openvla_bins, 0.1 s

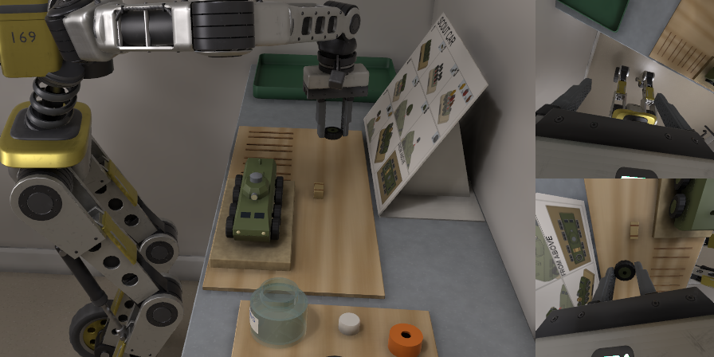R 123 -93 1257, 0 87 50, -99 7 -13, 34. L -116 -463 1451, -1 87 49, 16 49 -86, 110. Base. Camera 662, 1 -87 -50

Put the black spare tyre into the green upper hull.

113 130 120 129 103 113 68 128 128 128 128 128 128 255 128 128 128
